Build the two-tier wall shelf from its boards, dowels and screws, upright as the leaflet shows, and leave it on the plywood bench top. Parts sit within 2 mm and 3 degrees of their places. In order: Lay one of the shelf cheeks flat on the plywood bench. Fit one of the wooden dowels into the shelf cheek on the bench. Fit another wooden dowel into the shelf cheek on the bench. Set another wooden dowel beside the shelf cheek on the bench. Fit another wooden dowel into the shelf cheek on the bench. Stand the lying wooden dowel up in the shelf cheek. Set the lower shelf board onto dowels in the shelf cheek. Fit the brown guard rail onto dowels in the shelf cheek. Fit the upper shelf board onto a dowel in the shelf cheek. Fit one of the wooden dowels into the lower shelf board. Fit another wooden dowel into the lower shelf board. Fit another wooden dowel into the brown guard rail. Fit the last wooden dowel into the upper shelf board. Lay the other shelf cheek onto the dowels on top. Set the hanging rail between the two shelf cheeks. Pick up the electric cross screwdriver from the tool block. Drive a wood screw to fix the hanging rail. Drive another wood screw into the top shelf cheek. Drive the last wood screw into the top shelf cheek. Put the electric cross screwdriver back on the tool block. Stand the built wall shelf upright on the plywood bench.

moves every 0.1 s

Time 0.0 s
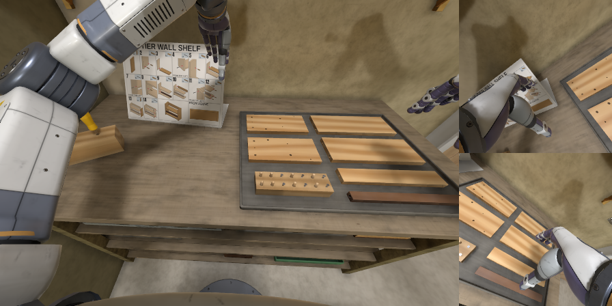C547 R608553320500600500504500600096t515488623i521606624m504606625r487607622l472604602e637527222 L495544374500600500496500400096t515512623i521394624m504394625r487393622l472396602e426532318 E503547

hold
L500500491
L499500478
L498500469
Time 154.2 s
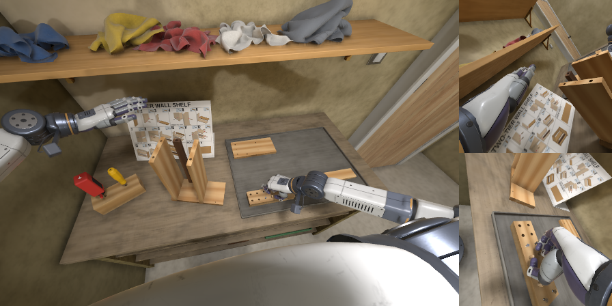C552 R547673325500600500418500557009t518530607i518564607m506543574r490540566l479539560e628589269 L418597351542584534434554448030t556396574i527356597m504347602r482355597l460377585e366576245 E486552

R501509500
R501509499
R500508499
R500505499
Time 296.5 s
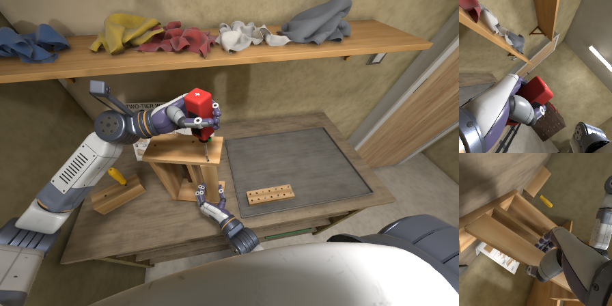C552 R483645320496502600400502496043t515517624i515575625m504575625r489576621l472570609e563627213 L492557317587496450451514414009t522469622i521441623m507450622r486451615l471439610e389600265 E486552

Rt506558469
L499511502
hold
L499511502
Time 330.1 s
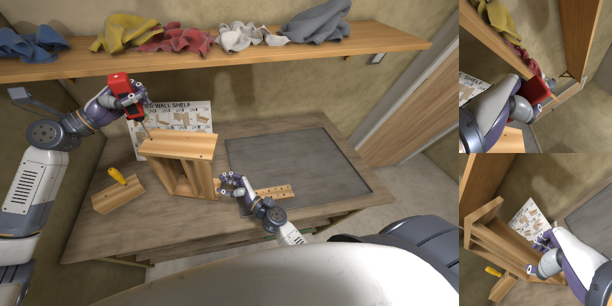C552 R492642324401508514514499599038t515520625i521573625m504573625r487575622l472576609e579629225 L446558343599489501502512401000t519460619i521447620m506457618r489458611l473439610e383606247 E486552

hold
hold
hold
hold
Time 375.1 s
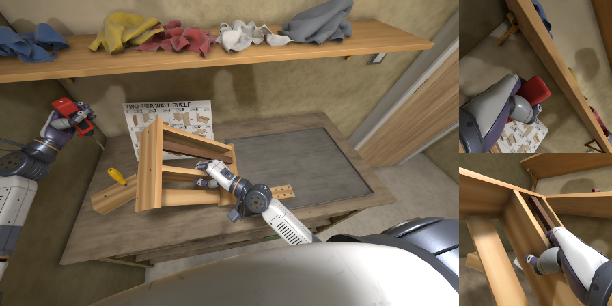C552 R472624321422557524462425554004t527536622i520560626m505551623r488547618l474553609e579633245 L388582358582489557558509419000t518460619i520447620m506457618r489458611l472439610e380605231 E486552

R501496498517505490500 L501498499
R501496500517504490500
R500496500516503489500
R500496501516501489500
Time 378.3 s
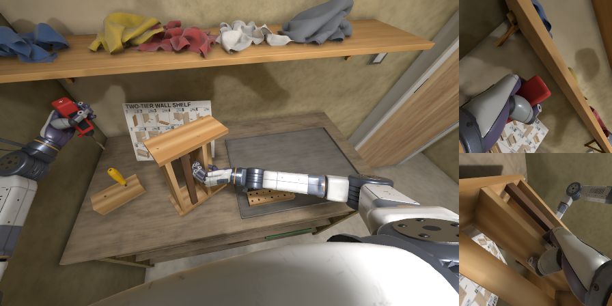C552 R471635339429500571429501429009t519533623i522558626m505557626r490555621l474555609e597607298 L388582358582489557558509419000t518460619i520447620m506457618r489458611l472439610e380605231 E486552

Ri496469482m500489495r500487492l501499499
hold
hold
hold
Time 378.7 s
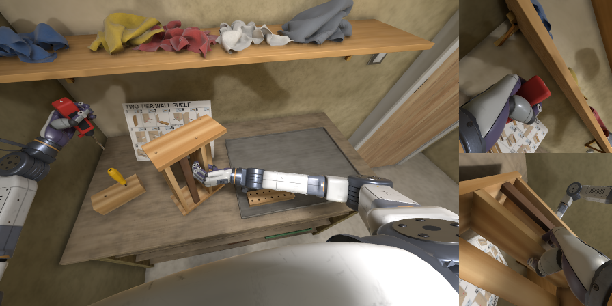C552 R471635339429500571429501429009t517533623i522557625m504557626r488556620l474556609e596608298 L388582358582489557558509419000t518460619i520447620m506457618r489458611l472439610e379605231 E486552

hold
Ri496471483r502486492l501498499
hold
hold
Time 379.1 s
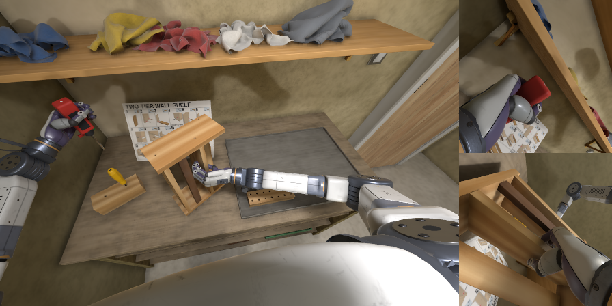C552 R471635339429500571429501429009t516533623i522556625m504557626r489557620l474557609e596608298 L388582358582489557558509419000t518460619i520447620m506457618r489458611l472439610e379605231 E486552

Ri496471484r500487493l502498499
hold
hold
Rt502551465r501486492l500498499
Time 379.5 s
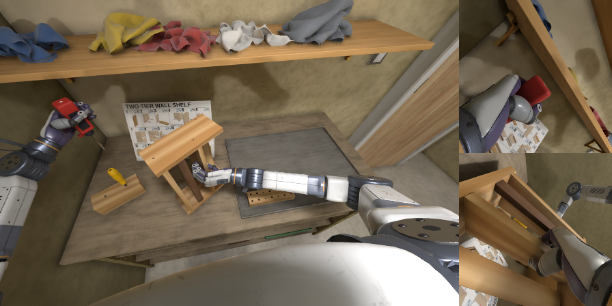C552 R471635339429500571429501429009t514532623i522556625m504557626r488558620l475559609e596608298 L388582358582489557558509419000t518460619i520447620m506457618r489458611l472439610e380605231 E486552

hold
hold
Rt504552466i497473485
hold
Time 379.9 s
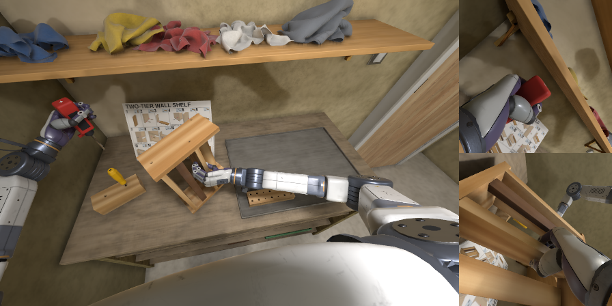C552 R471635339429500571429501429009t510531623i521554624m504557626r487559620l474560609e596608298 L388582358582489557558509419000t518460619i520447620m506457618r489458611l472439610e379605231 E486552

hold
hold
Rt509553466i498476486r502486492l499497499
hold
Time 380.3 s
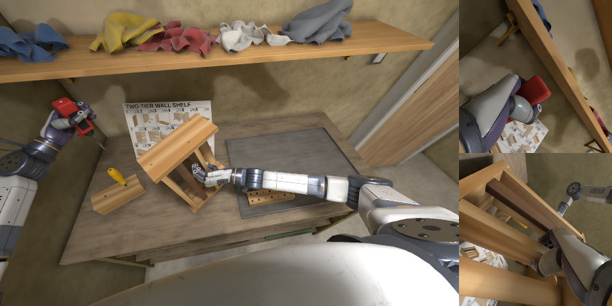C552 R471635339429500571429501429009t509531623i521554624m504557626r488559620l474561609e596608298 L388582358582489557558509419000t518460619i520447620m506457618r489458611l472439610e379605231 E486552

hold
R500498498499502502500t510553466r501487493
R499500497499505503500
R498502495499508505500
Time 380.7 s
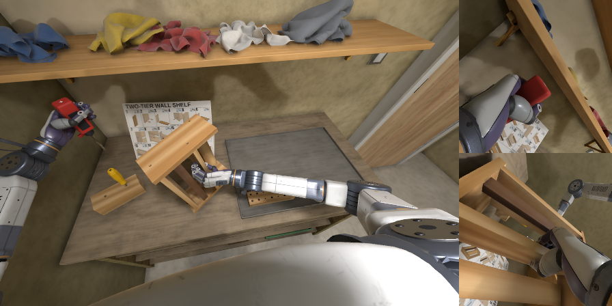C552 R470636338433499574426499433009t509531623i521553624m504557626r488559619l474562609e596610295 L388582358582489557558509419000t518460619i520447620m506457618r489458611l472439610e379605231 E486552

R499503495499512507500t512553465i498477487r501487493l498496500
R499504495498514508500
R499505495498515508500
R498505495499514507500t513553465m501489494r500488494l499494499
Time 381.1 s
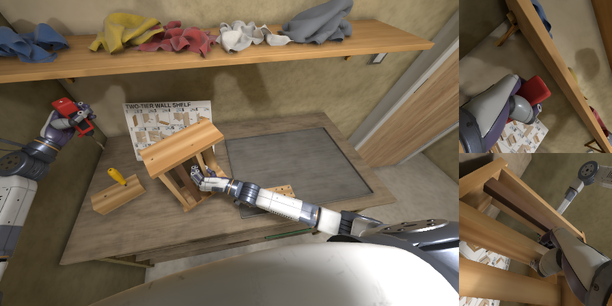C552 R470638338449494586415490448009t509531623i521554624m504557626r489559619l473561609e590624277 L388582358582489557558509419000t518460619i520447620m506457618r489458611l472439610e379605231 E486552

R498507495499514507500
R499507496499510506500
R500508496499505504500
R500507498499502502500
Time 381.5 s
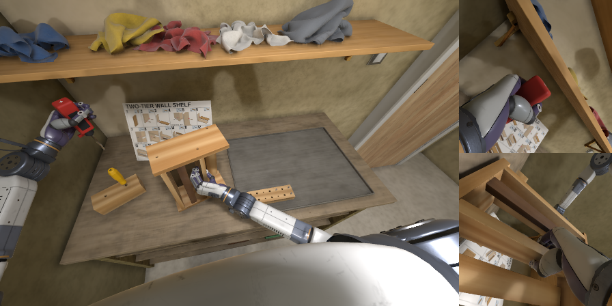C552 R470642337459493591410485459009t510531624i521554624m505557625r488558618l473560609e582631263 L388582358582489557558509419000t518460619i520447620m506457618r489458611l472439610e380605232 E486552

R500506499t513553464i498476487m500489495l499495499
R500502499
R500500499
hold
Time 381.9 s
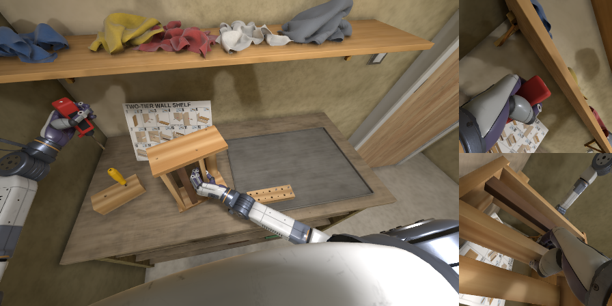C552 R470644337460493591410485459009t510531624i521554624m505557625r488559618l473560609e581632262 L388582358582489557558509419000t518460619i520447620m506457618r489458611l472439610e379605232 E486552

Rt514554464l499494499
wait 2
R500502498500500501500t510540481i498484493m500493497r501493496l500496499
Rt502510498i500496499m500498500r500498499l500499500
Rt500498500i501501500m500501500r500501500l500502500
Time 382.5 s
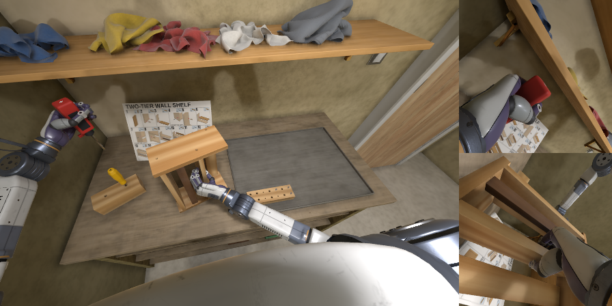C552 R470644337460492591410485459012t510529624i520554625m505557626r488559618l473560610e581632263 L388582358582489557558509419000t518460619i520447620m506457618r489458611l472439610e379605232 E486552

R501501499t500497500i503503500m500504500r500504501l500503500
Rt501495499i501507500m500507499r500508501l500506500
Rt504493500i500514501m500511500r500515502l499512499
Rt504495500i500511501r500510502l500509499
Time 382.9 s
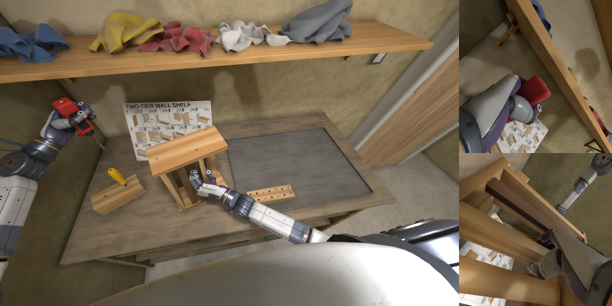C552 R470644337460493591410484459027t512523624i522565625m505564625r487571620l472569609e581632262 L388582358582489557558509419000t518460619i520447620m506457618r489458611l472439610e379605232 E486552

Rt503499500m499509500r500503502
Rt502502500m499507500r500497501l500501500
Ri499501500
hold
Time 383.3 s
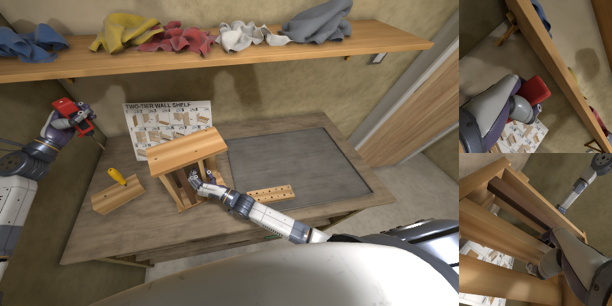C552 R470644337460493591410484459031t515524624i521569625m504570625r488570622l473572609e581631263 L388582358582489557558509419000t518460619i520447620m506457618r489458611l472439610e379605232 E486552

Rm499503501
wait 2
R500499499
R502499500500498500500m500501500
R503499500500496500500
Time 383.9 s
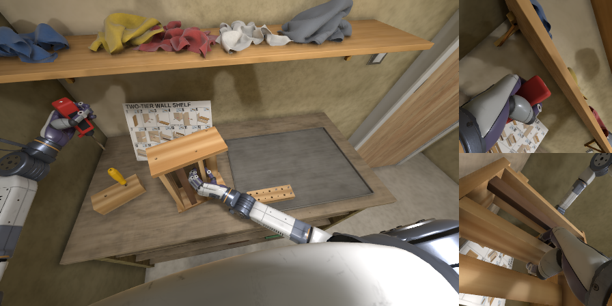C552 R471644337458492590411485457031t515524624i521569625m503572626r488569622l472572609e582631264 L388582358582489557558509419000t518460619i520447620m506457618r489458611l472439610e379605232 E486552

R504500498500494500500m501500500
R506500494500493500500m501498500
R510500488500492500500
R512500483500493500500m500498500 L503497499
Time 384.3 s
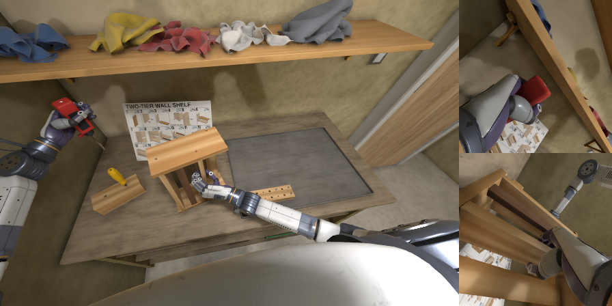C552 R473644335450493586415484450031t515524624i521569625m504570626r488569622l472572609e588627269 L388582358582489557558509419000t518460619i520447620m506457618r489458611l472439610e379605232 E486552

R514500478500494500500 L510492495502500500500
R517500473499496500500 L520485491505501500500
R524499467497497499500 L532478488509502500500
R529498468494499498500l500499500 L540472486510502500500
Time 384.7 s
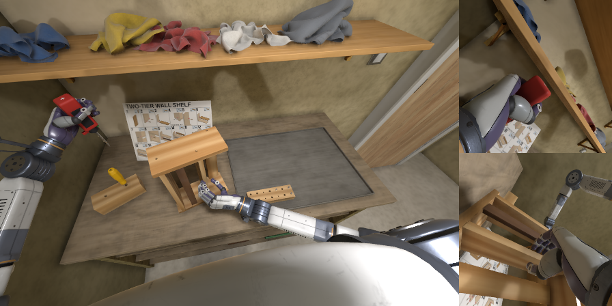C552 R481644322444496583418484445030t515524624i521569625m504569626r488570622l472572609e598623266 L397575354582483554556516419000t518460619i520447620m506457618r489458611l472439610e382608230 E486552

R526497483489501496500 L544470485510502500500
R519496500485503494500 L544471485509502499500e509510498
R514496510482505492500 L544474487509503498500e509510501
R513497512481505492500 L545477489508503497500e508508504
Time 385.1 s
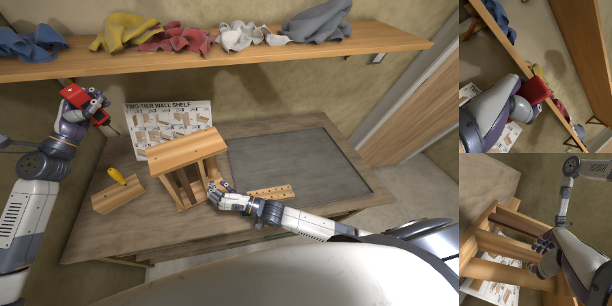C552 R489644322449520584414480453030t515524624i521569625m504569626r488570622l472572609e607618262 L415563348584475549554526420000t518460619i520447620m506457618r489458611l472439610e385612229 E486552

R513495513482505493500 L547478489507503497500
R514494514482504493500 L549478489506503497500
R514492514481504493500 L550479490505503496500
R514491516481504493500e506490515 L550482492504503496500
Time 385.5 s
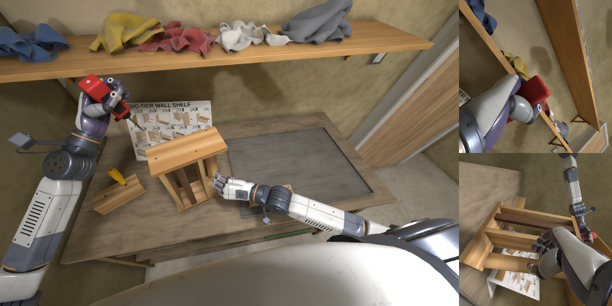C552 R495642328458546578409478464030t515524624i521569625m504569626r488570622l472572609e610614265 L435554344584466543553529420000t518460619i520447620m506457618r489458611l472439610e388615233 E486552

R514490518481503494500e506489519 L551484493503504496500
R514489519481503495500e507484526 L551486493502504496500
R514487519481502495500e509479532 L552489493501504495500
R515485521480502495500 L553491494501504495500
